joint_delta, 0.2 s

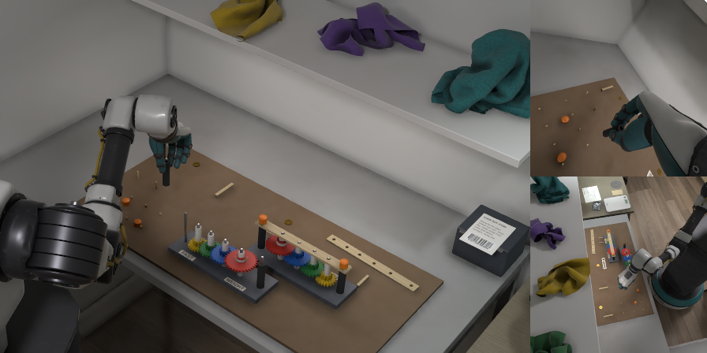R joints 44 -10 79 -10 -82 1, 648 -157 136, 1 0 -100, 100 2 1, 7, tips 15 35 125, 21 55 126, 4 59 126, -13 51 122, -28 53 109. Torso joints 308. Base. Camera -853 -563 1263, 80 10 -60, 16 -99 5

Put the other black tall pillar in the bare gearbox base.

R457526629531409476493t499506498i500498499m500496499r500500500l500500500
